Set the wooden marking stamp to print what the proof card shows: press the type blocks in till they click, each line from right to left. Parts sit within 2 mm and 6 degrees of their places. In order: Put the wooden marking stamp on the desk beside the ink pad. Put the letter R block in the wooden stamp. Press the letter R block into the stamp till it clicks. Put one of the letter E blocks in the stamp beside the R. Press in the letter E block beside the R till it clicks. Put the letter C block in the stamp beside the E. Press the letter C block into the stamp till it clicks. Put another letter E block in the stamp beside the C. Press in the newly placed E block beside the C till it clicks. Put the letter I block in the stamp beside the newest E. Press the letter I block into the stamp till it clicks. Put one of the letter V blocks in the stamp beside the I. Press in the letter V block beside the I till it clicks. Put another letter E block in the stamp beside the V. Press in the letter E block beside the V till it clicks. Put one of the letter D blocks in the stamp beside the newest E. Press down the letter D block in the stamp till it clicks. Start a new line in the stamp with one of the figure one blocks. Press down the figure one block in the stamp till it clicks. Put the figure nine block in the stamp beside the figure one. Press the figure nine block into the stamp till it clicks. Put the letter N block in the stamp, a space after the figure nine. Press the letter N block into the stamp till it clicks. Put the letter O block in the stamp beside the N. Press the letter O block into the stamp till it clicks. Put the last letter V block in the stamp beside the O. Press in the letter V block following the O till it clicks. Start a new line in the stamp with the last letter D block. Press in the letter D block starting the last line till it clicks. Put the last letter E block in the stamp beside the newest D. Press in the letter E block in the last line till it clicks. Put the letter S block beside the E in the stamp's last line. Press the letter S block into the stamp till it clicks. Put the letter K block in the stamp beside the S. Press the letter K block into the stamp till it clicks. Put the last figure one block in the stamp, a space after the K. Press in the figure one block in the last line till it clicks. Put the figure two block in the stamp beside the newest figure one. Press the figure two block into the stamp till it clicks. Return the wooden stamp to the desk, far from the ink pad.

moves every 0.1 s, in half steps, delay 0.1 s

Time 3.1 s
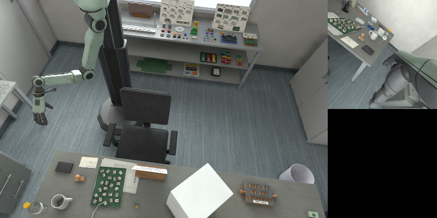C557 R304818437500600500496500400115t519487648i527625649m505626650r484626645e363789519

hold
R502492501
R503478500
R519460495
R544444489
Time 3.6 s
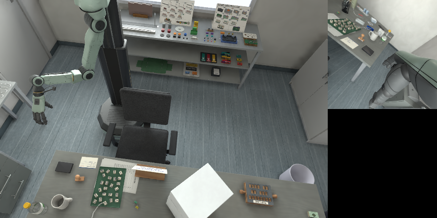C557 R305814436500600500496500400115t519487648i527625649m505626650r484626645e363789518

R572440484
R597446478
R610458475
R614464473
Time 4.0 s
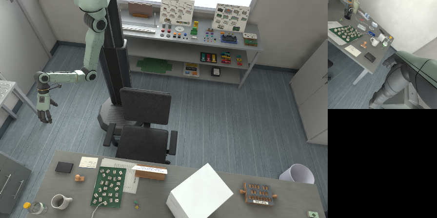C557 R322803433499600500495500400115t519487648i527625649m505626650r484626645e368790517

R615472475
R615476475
R617478473
R618480471
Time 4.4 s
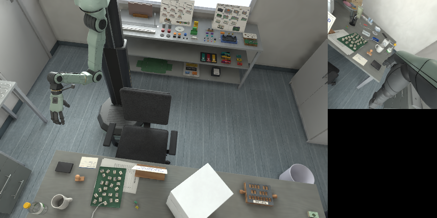C557 R350796426499600500495500400115t519487648i527625649m505626650r484626645e380792515

R617484473
R617486473
R617486473
R618488474
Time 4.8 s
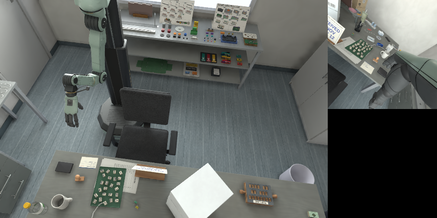C557 R376793420499600500495500400115t519487648i527625649m505626650r484626645e388793513

R618490474
R617492473
R617492473
R614494473
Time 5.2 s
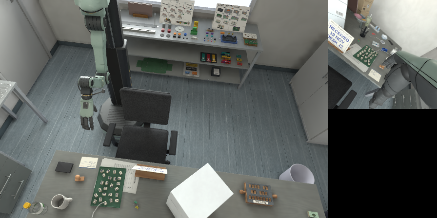C557 R402791415499600500495500400115t519487648i527625649m505626650r484626645e398791508

R601496476
R583496482
R561498488
R537498492
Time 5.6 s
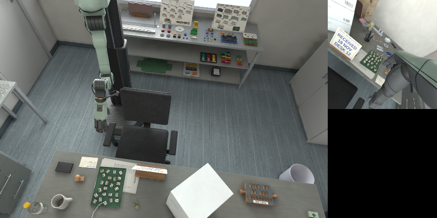C557 R421790411499600500495500400115t519487648i527625649m505626650r484626645e405789504

R518498497
R506500499
hold
hold
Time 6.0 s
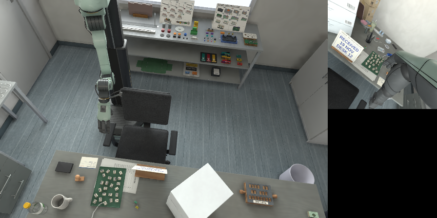C557 R423790410500600500496500400115t519487648i527625649m505626650r484626645e406789504

hold
B499500502
B497500507
B495500514
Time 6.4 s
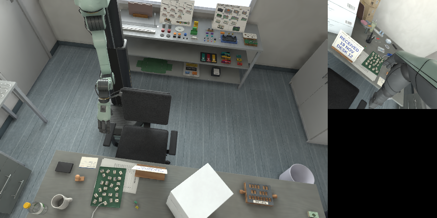C557 R424790411500600500496500400115t519487648i527625649m505626650r484626645e407789504

B492500521
R503500503 B489500527
B486500533
B484499540
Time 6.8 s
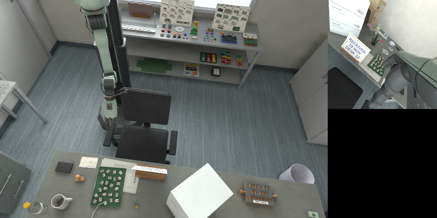C557 R437790418500600500504500400115t519487648i527625649m505626650r484626645e412789510

B482499545
R502498501 B480499549
B478499553
B476499558
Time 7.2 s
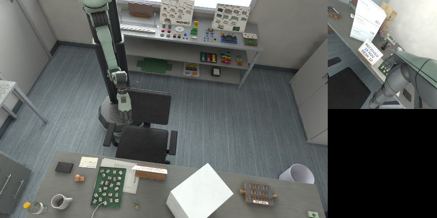C557 R459790434500600500519500402115t519487648i527625649m505626650r484626645e420789521

B475499561
B474498564
R500500500 B473498567
B473498567
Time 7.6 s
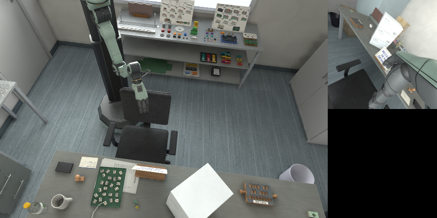C557 R483790460500600500538500408115t519487648i527625649m505626650r484626645e428789538

B473498567
B472498567
B472498566
B473498565
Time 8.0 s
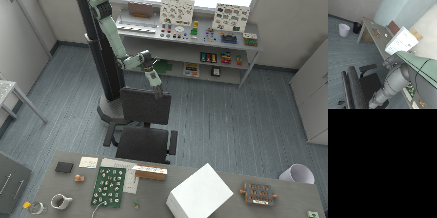C557 R502790492500600500556500417115t519487648i527625649m505626650r484626645e432789557

B474498563
B475498560
B477498556
B479498553
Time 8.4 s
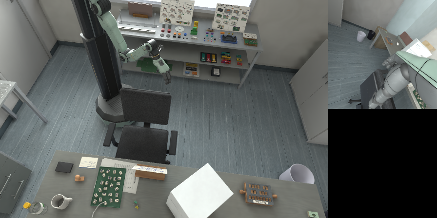C557 R514790524500600500571500429115t519487648i527625649m505626650r484626645e433789574

B480499548
B482499543
R498500499 B484499539
B487499534
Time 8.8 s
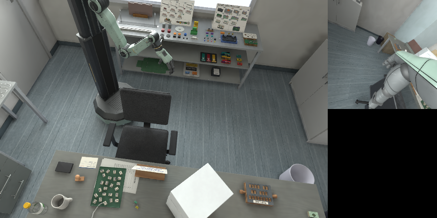C557 R518790549500600500580500440115t519487648i527625649m505626650r484626645e431789587

B489499527
B492499520
R500500497 B495499514
R499500494 B498499508
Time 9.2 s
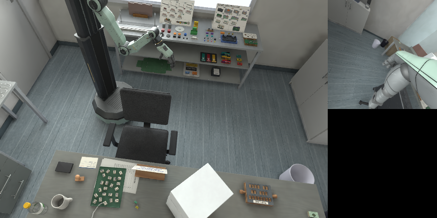C557 R519790560500600500583500445115t519487648i527625649m505626650r484626645e430789593

hold
hold
hold
hold
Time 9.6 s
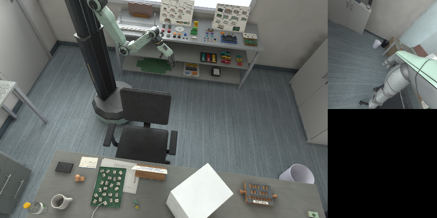C557 R519790560500600500584500445115t519487648i527625649m505626650r484626645e430789593

hold
hold
hold
B500500501
B503500504
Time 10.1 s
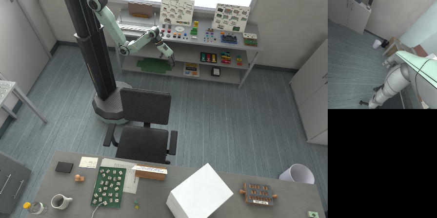C557 R519790560500600500584500446115t519487648i527625649m505626650r484626645e430789593

B507500510
B511500519
B516500528
B520501535
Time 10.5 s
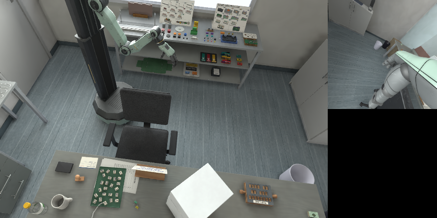C557 R525790564500600500586500449115t519487648i527625649m505626650r484626645e435789593

R503502503 B524501542
B528501548
R502500501 B531502554
B534503560
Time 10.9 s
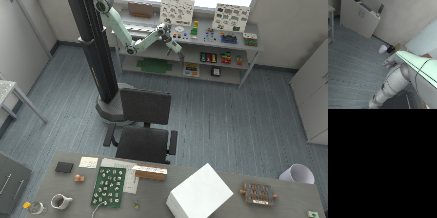C557 R539790576500600500591500458115t519487648i527625649m505626650r484626645e444789595

B537503562
B539503564
B541503567
B542504569
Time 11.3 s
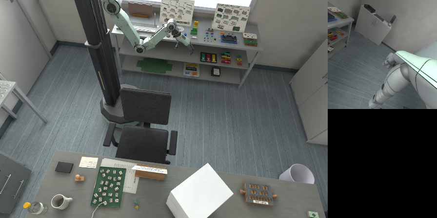C557 R561790603500600500598500478115t519487648i527625649m505626650r484626645e465789602

B544504570
R500500503 B544504568
B544504567
B543504566
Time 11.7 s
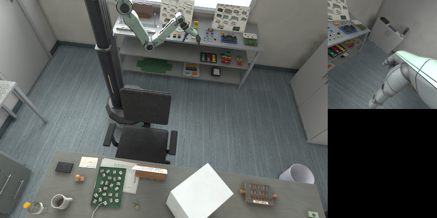C557 R576790635500600500600500500115t519487648i527625649m505626650r484626645e483789614

B542504563
B540504560
B538503557
B536503553
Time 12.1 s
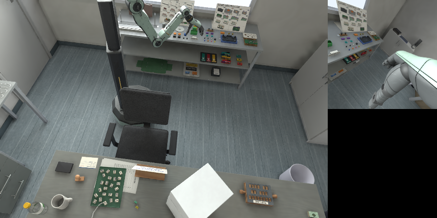C557 R585790666500600500598500519115t519487648i527625649m505626650r484626645e498789627

B533503549
B530503545
R498500499 B527502538
B523502532
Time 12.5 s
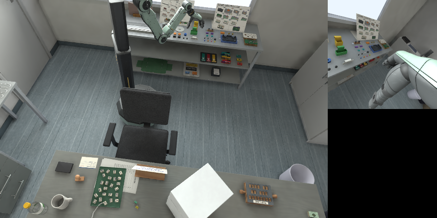C557 R587790689500600500595500532115t519487648i527625649m505626650r484626645e505789637

R500498497 B519502527
B514502521
B510501514
R500500497 B506501508
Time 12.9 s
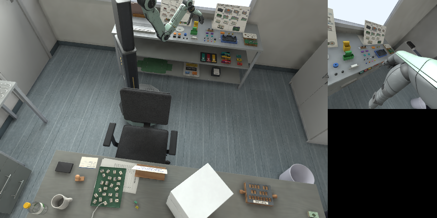C557 R588790702500600500592500540115t519487648i527625649m505626650r484626645e511789646

hold
R500500497
R498498499
hold
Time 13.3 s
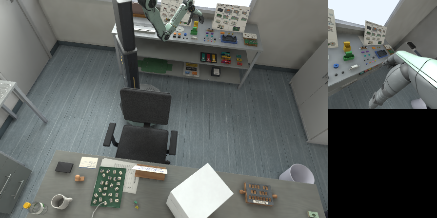C557 R588790702500600500592500540115t519487648i527625649m505626650r484626645e512789646

hold
hold
hold
hold
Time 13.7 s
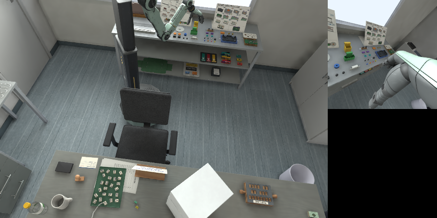C557 R588790703500600500591500540115t519487648i527625649m505626650r484626645e512789646

B500500500
B501500498
B504500495
B508500491
B512500485
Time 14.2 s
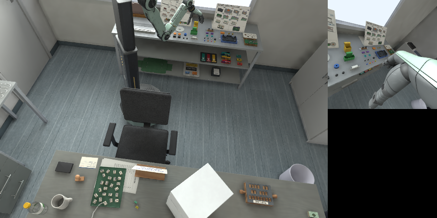C557 R589790703500600500592500540115t519487648i527625649m505626650r484626645e513789646

B515500479
B518499474
R501500498 B522499470
B525499466
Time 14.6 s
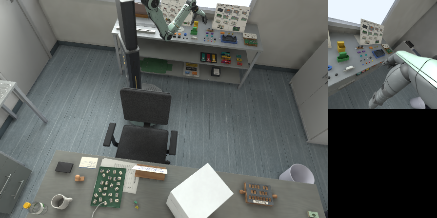C557 R600790699500600500594500535115t519487648i527625649m505626650r484626645e522789646

B528498461
R503502500 B532498457
B535498456
B537497453
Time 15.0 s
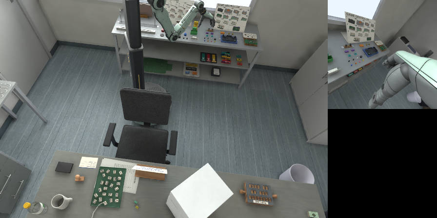C557 R617790690500600500596500527115t519487648i527625649m505626650r484626645e534789645

R501500498 B540497449
B543497449
B546496447
B548496444
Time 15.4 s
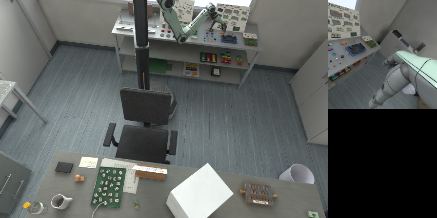C557 R647790670500600500599500511115t519487648i527625649m505626650r484626645e560789638

B551496444
B553496443
B554496441
B556496439
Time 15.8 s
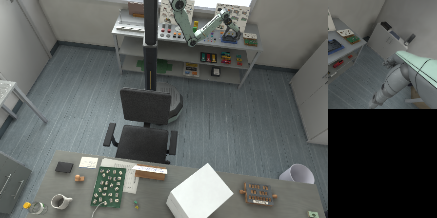C557 R673790647500600500600500496115t519487648i527625649m505626650r484626645e579789630

B558495438
B559495436
B560495436
B561495436
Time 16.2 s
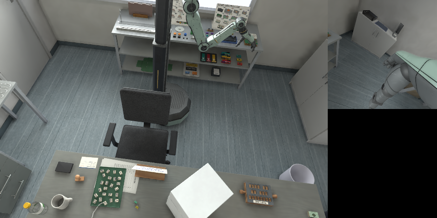C557 R703790607500600500596500473115t519487648i527625649m505626650r484626645e610789609

B563495434
R500500497 B563495433
B563495431
B563495432
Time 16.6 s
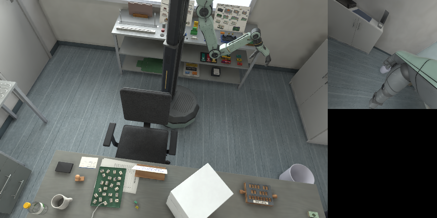C557 R723790563500600500588500453115t519487648i527625649m505626650r484626645e633789584

B564495432
B564495432
B563495432
B563495434
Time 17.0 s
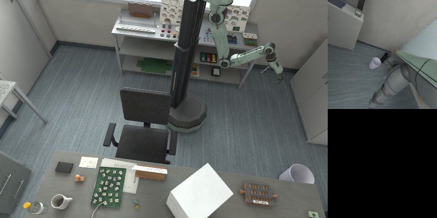C557 R732790521500600500578500437115t519487648i527625649m505626650r484626645e646789563

B562496435
B561496437
B559496437
B558496438
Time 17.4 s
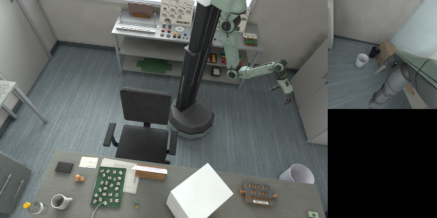C557 R732790467500600500560500420115t519487648i527625649m505626650r484626645e660789524

B557496441
B556497443
B554497445
B552497446
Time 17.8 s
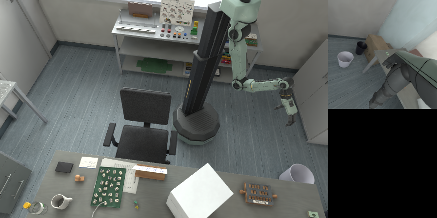C557 R722790424500600500544500410115t519487648i527625649m505626650r484626645e663789495

B550497448
B547498451
B545498454
R500498503 B543498456
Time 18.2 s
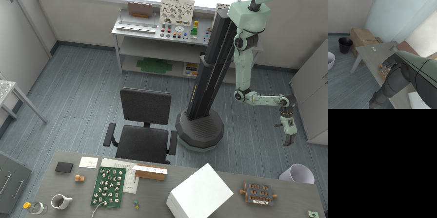C557 R707790389500600500528500404115t519487648i527625649m505626650r484626645e661789469

B540499459
B537499463
B534499465
B531499467
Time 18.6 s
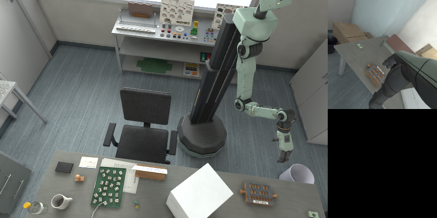C557 R692790363500600500515500401115t519487648i527625649m505626650r484626645e657789450

B528499471
B525500475
R502500501 B522500479
B519500481
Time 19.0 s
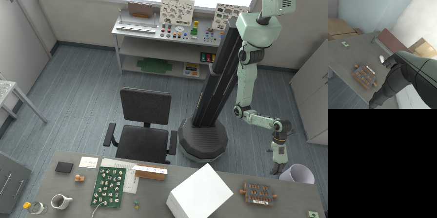C557 R679790347500600500506500400115t519487648i527625649m505626650r484626645e652789437

B515500483
R500498503 B512500486
B508500489
B505500493
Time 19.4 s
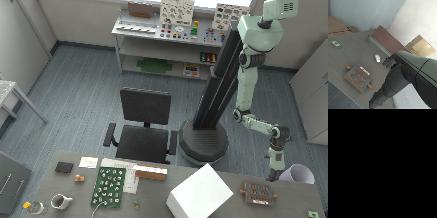C557 R672790339500600500501500400115t519487648i527625649m505626650r484626645e650789431

R502500501
hold
hold
hold
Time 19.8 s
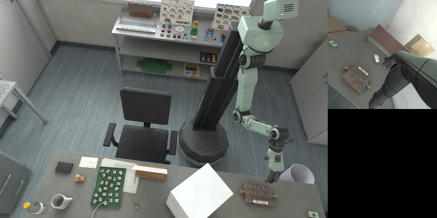C557 R672790338500600500500500400115t519487648i527625649m505626650r484626645e650789431

hold
hold
hold
hold
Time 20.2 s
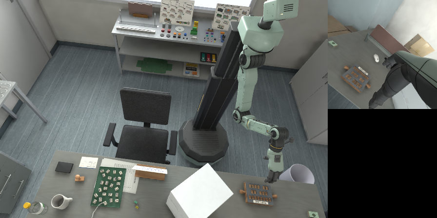C557 R671790338500600500500500400115t519487648i527625649m505626650r484626645e650789431

Ri500501500
Rt500494498i500507497m500503498r500501499
Rt498484492i500516492m500512493r500508496
Rt499476486i500525483m500518488r500518489
Rt501476481i500525480m500525481r500527481
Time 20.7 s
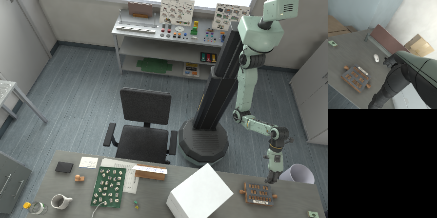C557 R671790338500600500500500400115t518472640i527639643m505637643r484635641e650789431

Rt504485486m500516486r500518485
Rt502492491i500508490m500509491r500508491
Rt499498497m500505496r500505494
Rt498499499
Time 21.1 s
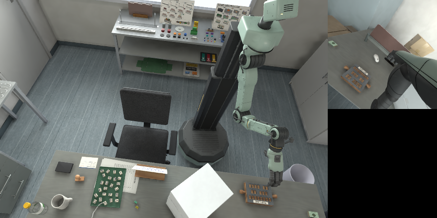C557 R671790338500600500500500400115t521456626i527655626m505654628r484653625e650789431

R503502497t499503502i500497503m500498503r500498503
R509504489500502500500t500506505i500494507m500493507r500492508
R518514478500504500500t500509509i500491509m500489509r500489510
R530534463500506500500t500511509i500489509m500494505r500494505
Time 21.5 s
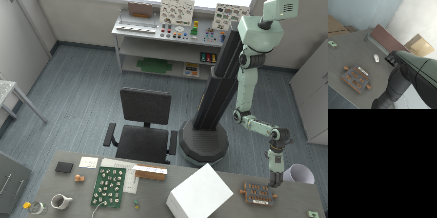C557 R673791335500600500499500400115t520462631i527649632m505649634r484648631e651788430

R540554453500508500500t500504505i500494505m500494505r500495504
R543576450500508500500t500502502i500496503m500496503
R540594453497508500500t500501500
R534604461497506500500t500502500
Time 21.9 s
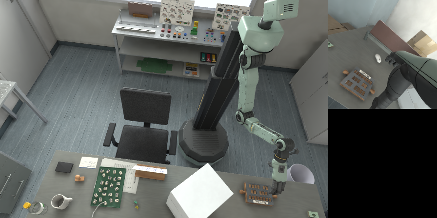C557 R682807325500600501493501400115t520467636i527642638m505642639r484643634e654787428

R528608468497506500500t500502501
R524612473
R518614478497504497500
R513612484
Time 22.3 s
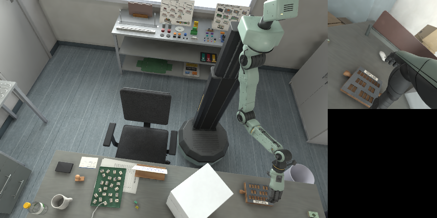C557 R687832319500600501489501401115t520470638i527642638m505642639r484643635e656787428

R509604489498502499500t500502501i500496502m500498501
R505588494t500501500i500500501m500500501
R504568498i500501500m500501500
R503546500
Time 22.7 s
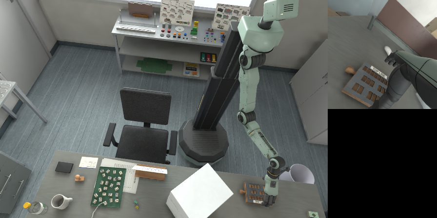C557 R689851317500600501488501401115t520471638i527641639m505642640r484643635e657786427

R500526500
Rt500499500
hold
R500500500
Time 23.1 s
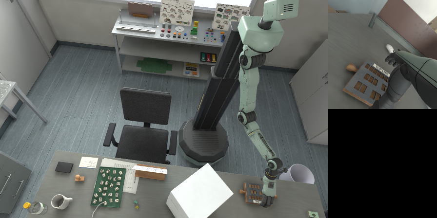C557 R689854317500600500488500401115t520471638i527642639m505643639r484643635e657786427

hold
hold
R498508499
R498518499499500502500
